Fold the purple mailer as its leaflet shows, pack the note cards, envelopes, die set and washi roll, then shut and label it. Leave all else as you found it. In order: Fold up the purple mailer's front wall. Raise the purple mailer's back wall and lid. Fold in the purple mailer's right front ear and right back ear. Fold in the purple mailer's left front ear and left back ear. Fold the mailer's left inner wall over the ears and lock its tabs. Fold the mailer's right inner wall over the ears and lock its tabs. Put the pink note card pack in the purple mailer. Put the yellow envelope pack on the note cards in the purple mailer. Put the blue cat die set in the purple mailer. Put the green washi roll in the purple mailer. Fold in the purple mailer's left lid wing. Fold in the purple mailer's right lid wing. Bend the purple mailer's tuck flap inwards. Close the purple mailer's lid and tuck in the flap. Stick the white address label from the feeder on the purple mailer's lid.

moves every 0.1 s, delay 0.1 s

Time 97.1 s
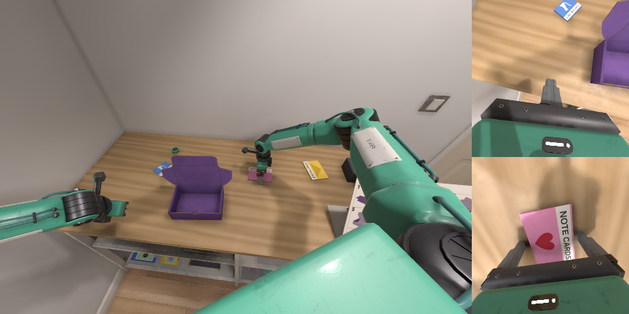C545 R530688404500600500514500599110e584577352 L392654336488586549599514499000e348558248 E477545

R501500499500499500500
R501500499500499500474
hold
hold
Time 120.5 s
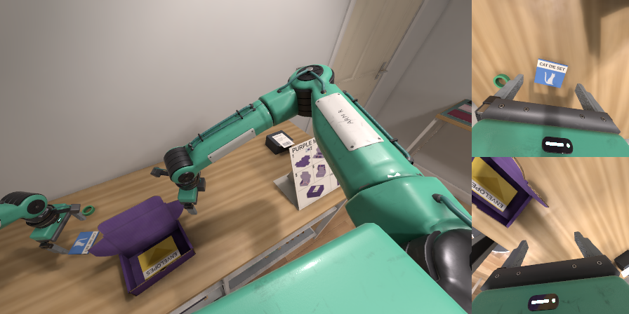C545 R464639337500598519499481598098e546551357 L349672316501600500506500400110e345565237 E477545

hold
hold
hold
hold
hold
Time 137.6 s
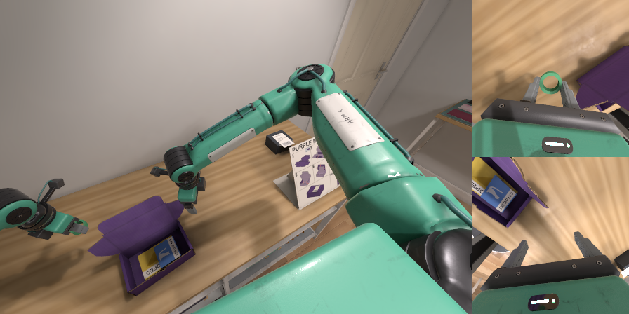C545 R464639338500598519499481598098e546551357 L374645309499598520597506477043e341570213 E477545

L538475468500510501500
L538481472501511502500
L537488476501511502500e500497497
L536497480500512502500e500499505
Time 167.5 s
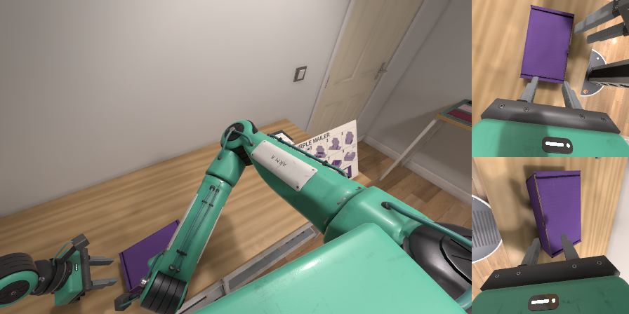C545 R446661291468585543450447568044e505581343 L409655285536590526559500419050e342573198 E477545

L502499499
R502500499
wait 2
B501497499
B502490496
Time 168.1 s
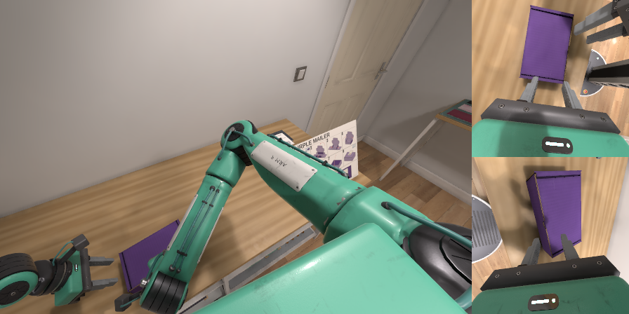C545 R446661291468585543450447568044e505581343 L409655285536590526559500419050e342573198 E477545

B504478492
B506466488
B508456484
B510448480
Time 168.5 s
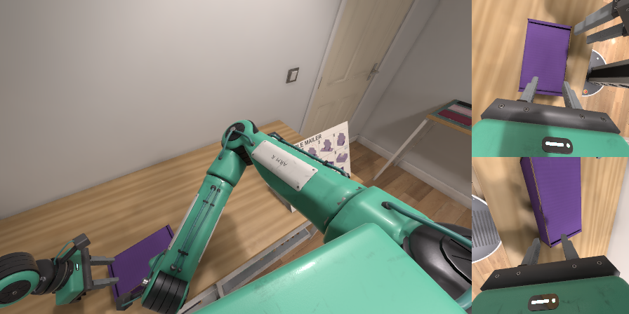C545 R447661291468585543450447568044e503581342 L410655285536590526559500419050e341573196 E477545

B511441478
B512436477
B512434476
B512434475
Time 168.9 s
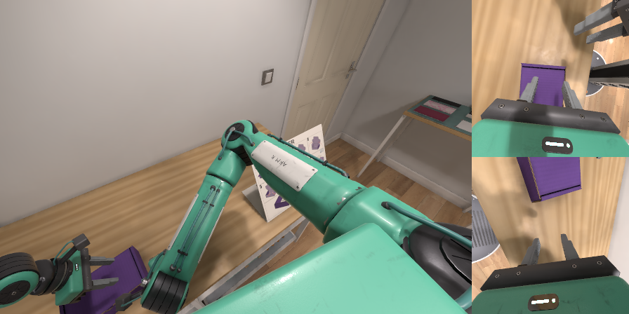C545 R446661291468585543450447568044e506581343 L409655285536590526559500419050e342573198 E477545

B511436476
B510440478
B510446480
B509454483
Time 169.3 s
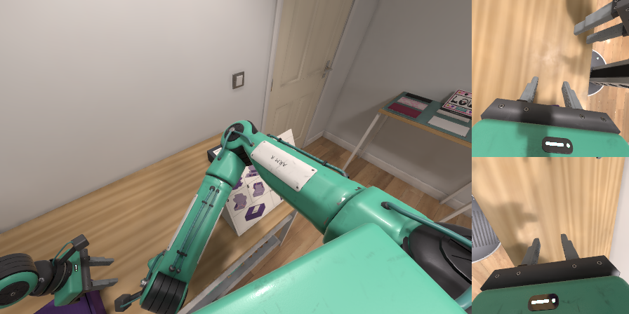C545 R445661290468585543450447568044e504581342 L408655284535590526559500419050e341573197 E477545

B507464486
B504476490
B502488495
hold
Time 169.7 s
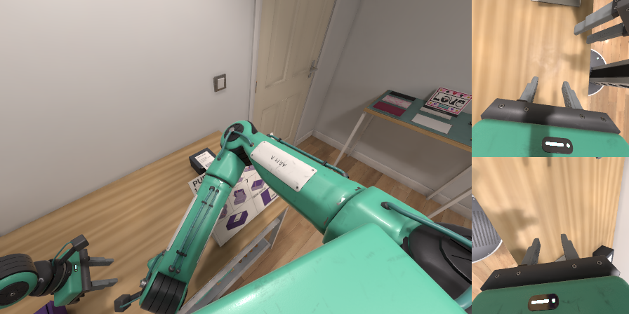C545 R445661290468585543450447568044e503581341 L408655284535590526559500419050e341573196 E477545

hold
hold
hold
L504499501
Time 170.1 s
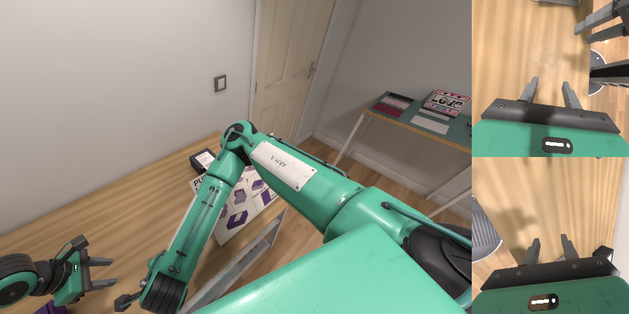C545 R446661291468585543450447568044e506581343 L409655285536590526559500419050e343573198 E477545

hold
hold
hold
R503496499498499500500 L505499507503501501486
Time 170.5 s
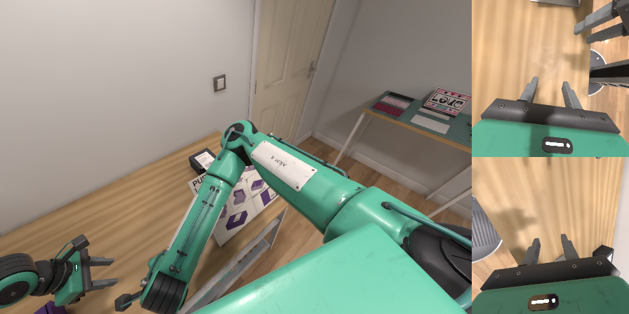C545 R446661291468585543450447568044e505581342 L409655285536590526559500419050e342573197 E477545

R506492500495497501500 L510499518506501501500
R511486502491495502500 L518499534511502502500
R515480503488493502500 L524500547515503503500
R517476503485492502500 L527499555517504504500
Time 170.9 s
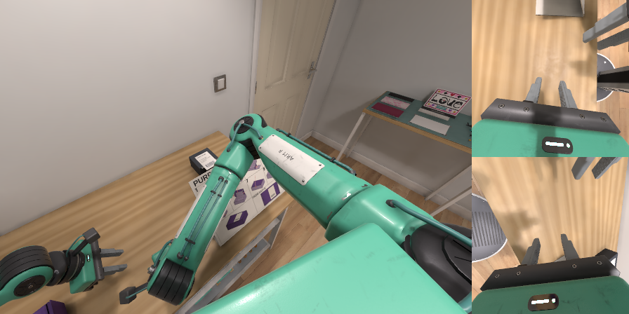C545 R449656291464588530446454570044e515576349 L415655298534586538556514418036e342578208 E477545

R517474502484491503500 L527499558519504504500
R517473501484491503500 L528498558520504504500
R517473500484491503500e550474514 L528498557520504504500
R518473500484490502500e549472510 L528498557520503504500
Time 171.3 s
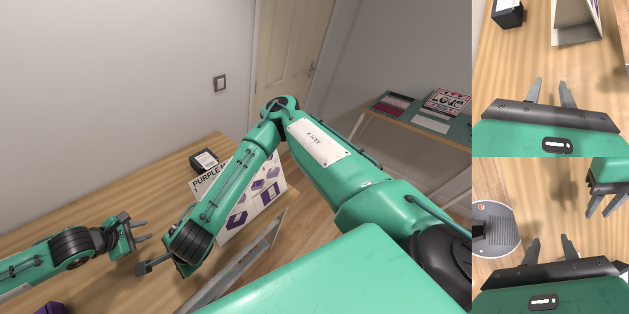C545 R456645292459591504438469572044e536567356 L426655322532575558549539422036e346590226 E477545

R518473501484490502500e550473507 L528498557519503504500
R518474501485491502500e547476504 L528498557519504504500
R516476501486492502500e540477501 L528497558520504504500
R512482501489494502500e529481499 L528497557520504504500
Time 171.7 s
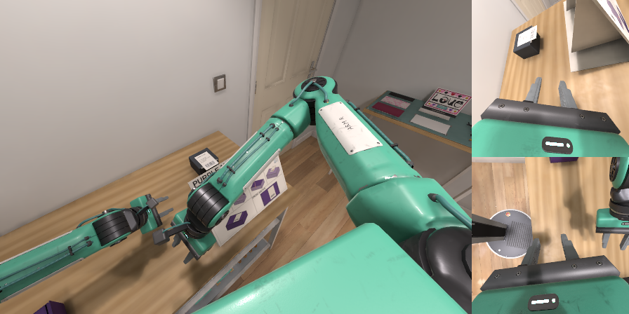C545 R463634292458588479429482568044e555556358 L437655347532559574542561433036e356604241 E477545

R508488500493497502500 L528497556520503504500
R504494499 L527497556520503504500
R501498499499499500500 L527497556519504504500
L526497554519504504500
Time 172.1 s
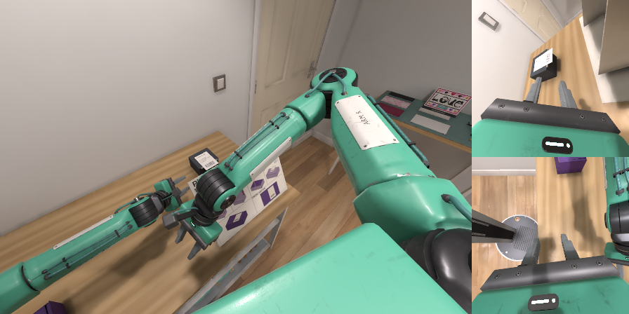C545 R465631293457586472427486567044e560553358 L449654371534539586534580450036e371618253 E477545

L524497550518503504500
L518498537513502503500
R501499498 L512498523509501502500
L504499510
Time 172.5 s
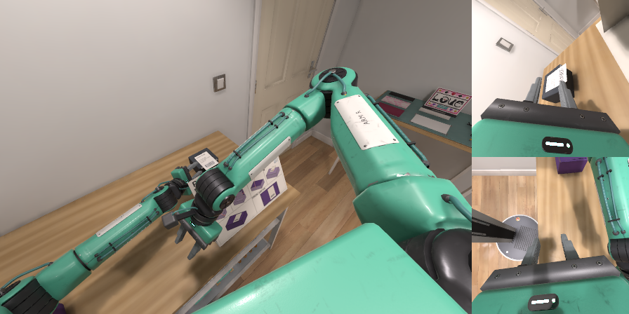C545 R465631292457586471427486567044e559553357 L457654387537523590529589465036e387628259 E477545

hold
hold
hold
hold
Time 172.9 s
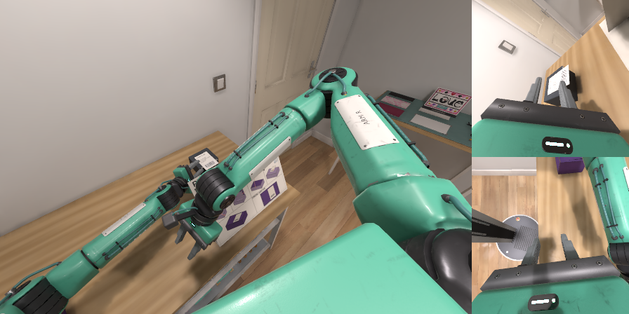C545 R465631292457586471427486567044e560553358 L457654388536522590529590466036e388629260 E477545

L501499499
L500498499
R500499498
L500498499
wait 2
L501502500503500502500
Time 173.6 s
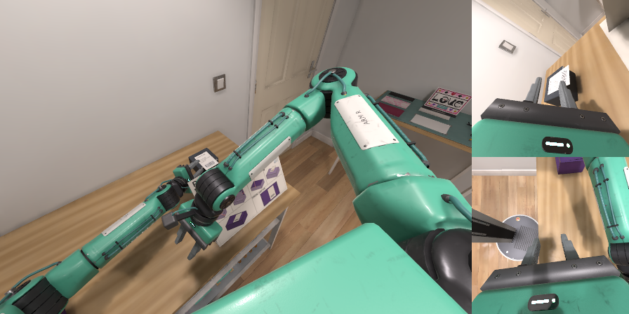C545 R465631292457586471427486567044e560553358 L457654388536522590529590466036e388629260 E477545

L501507502506500504500
L503516504509500508500
L504521507513499511500
L504526508516499513500
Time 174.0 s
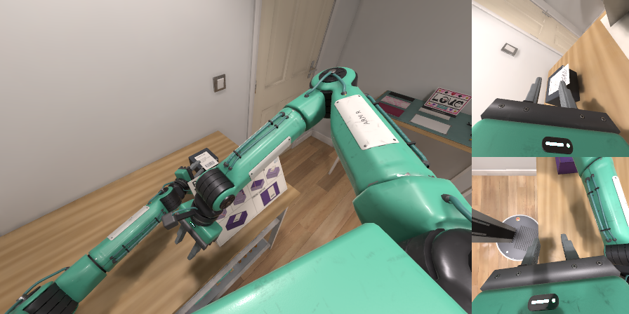C545 R465631292457586471427486567044e560553358 L458659390535514593519596478036e400639256 E477545

L503528509517499514500
L504525511513499511500
L506519512508498507500
L506508515504499504500
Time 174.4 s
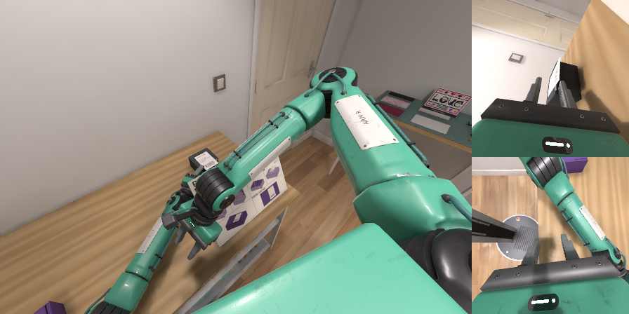C545 R464631292457586471427486567044e559553358 L460669395533503594504600495036e430650253 E477545

L506503515
L503499512
L502499507
hold
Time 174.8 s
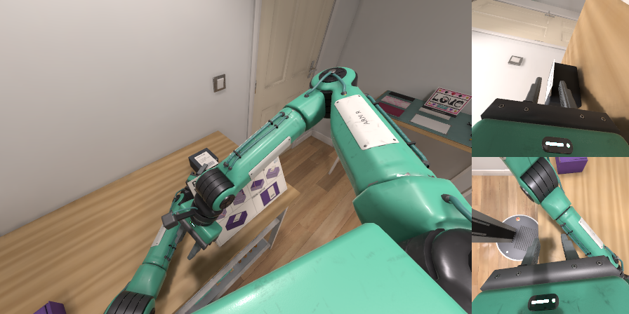C545 R464631292457586471427486567044e559553358 L462671400533502594502600497036e435647258 E477545

L501498500500500500464
hold
hold
hold
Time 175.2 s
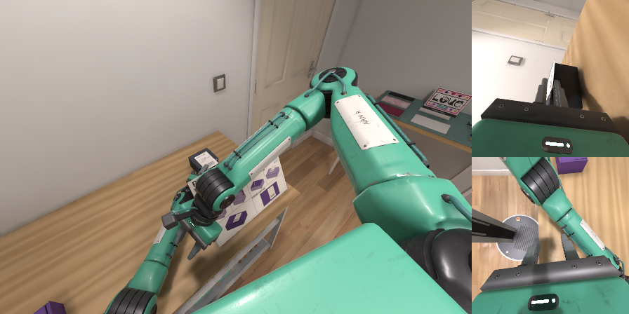C545 R464631292457586471427486567044e559553358 L462672401533502594502600497000e436647259 E477545

hold
hold
hold
hold
L498499498
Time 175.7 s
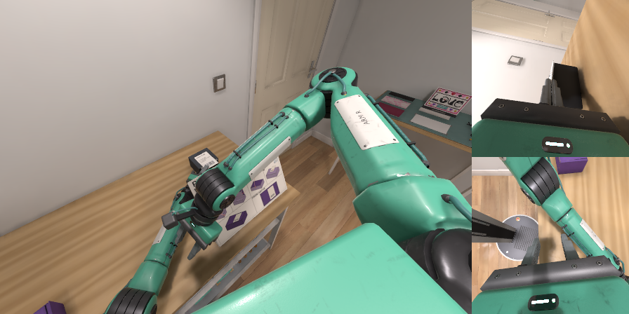C545 R464631292457586471427486567044e559553358 L462671401533502594502600497000e436647259 E477545

hold
hold
hold
L497494497
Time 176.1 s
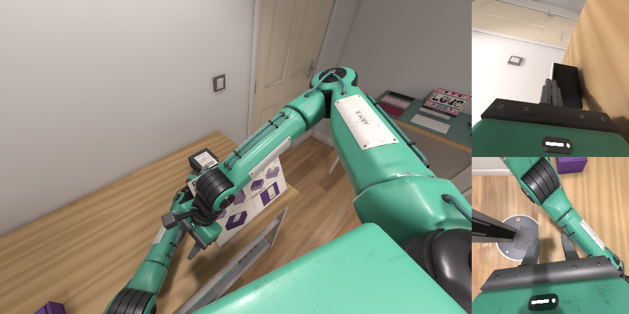C545 R464631292457586471427486567044e559553358 L462671401533502594502600497000e435647259 E477545

L496488496500499499500
L496477493497499496500
L499467492493500493500
L499468492492500493500
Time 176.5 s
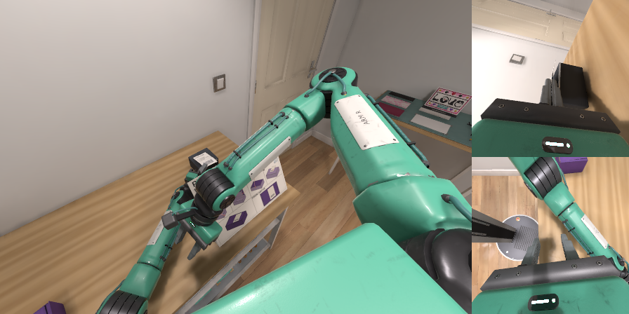C545 R464631292457586471427486567044e559553358 L461663399532505595507599493000e423646257 E477545

L499477493493500494500
L500488496496501496500
hold
hold
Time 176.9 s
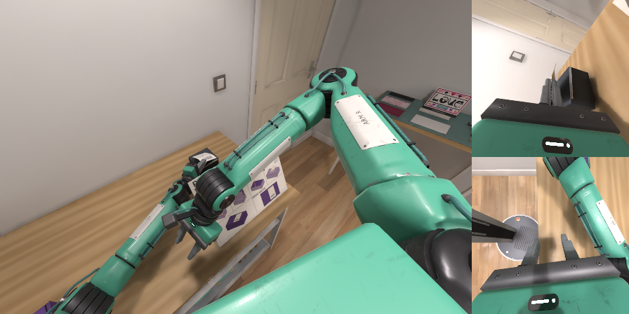C545 R465631292457586471427486567044e560553358 L461657398533509594513598486000e410641260 E477545

hold
hold
B498505500
B495514499
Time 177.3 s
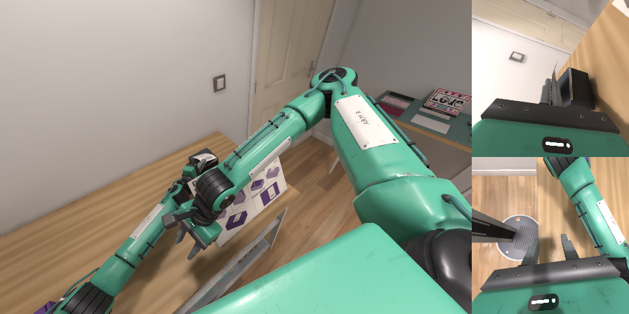C545 R464631292457586471427486567044e559553357 L461657398533509594513598486000e409641259 E477545

B492525499
R496499495 B488535499
B485544499
B482552499
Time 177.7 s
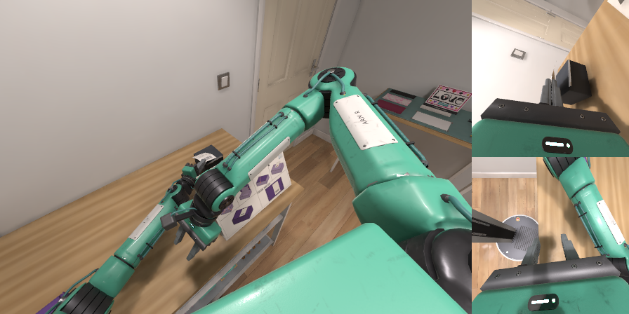C545 R464631292457586471427486567044e558553357 L460657397533509594513598486000e409641258 E477545

B481557499
B479561498
B478564498
B478566499
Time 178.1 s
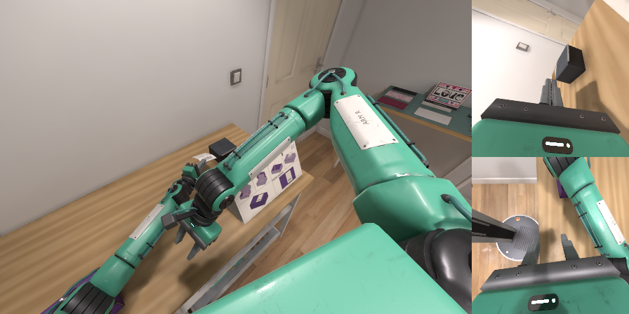C545 R464631292457586471427486567044e559553357 L461657398533509594513598486000e410641259 E477545

B478565499
B479562499
B480558499
B483552499
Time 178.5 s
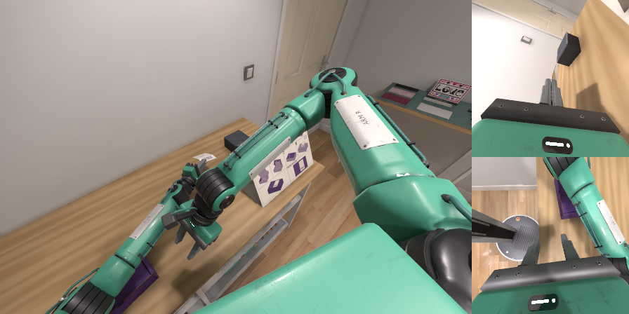C545 R465631293457586471427486567044e560553358 L461657398533509594513598486000e411641260 E477545

B485545498
B488536499
B490527499
L502499500 B494516500
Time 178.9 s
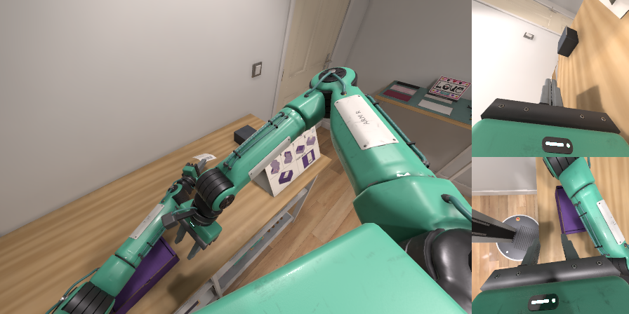C545 R465631293457586471427486567044e560553358 L461657398533509594513598486000e411641260 E477545

hold
hold
hold
hold
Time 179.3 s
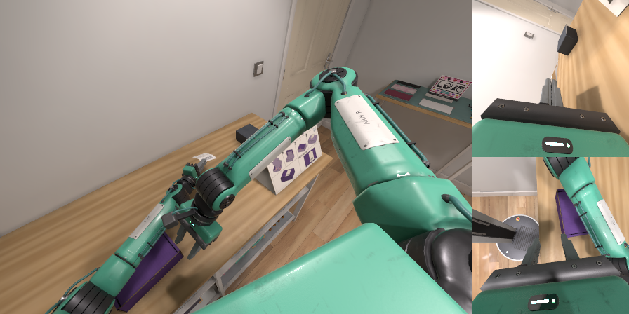C545 R464631292457586471427486567044e559553357 L461657398533509594513598486000e409641259 E477545

hold
L498498496
L498497491
L496496483
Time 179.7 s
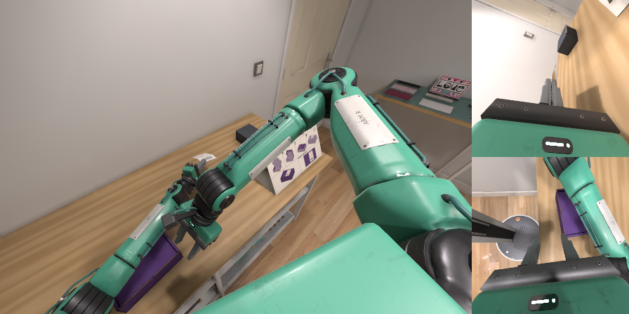C545 R464631292457586471427486567044e559553358 L461657397533509594513598486000e409641259 E477545

L491493469500499500500
L486491455500498500500
L484491446
L483492443501499500500
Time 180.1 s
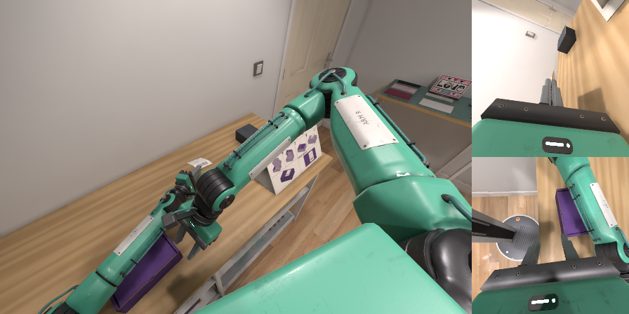C545 R464631292457586471427486567044e559553358 L456654380531510595513598486000e396642245 E477545

L483494443501498500500
L483495444
L483496444500499500500
L483497443500498500500
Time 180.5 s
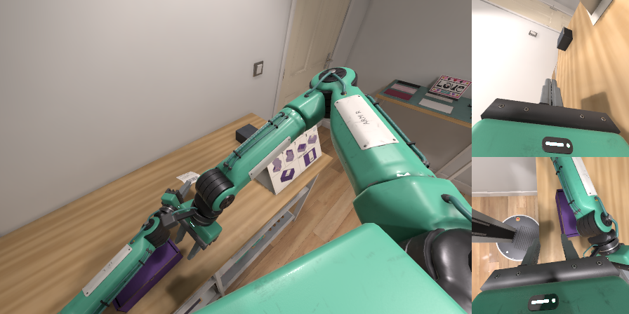C545 R464631292457586471427486567044e559553358 L447652354529510595513598486000e386643224 E477545

L483498443
L483499443501498499500
L483501443501498499500
R500500500500500500460 L483502443501498500500
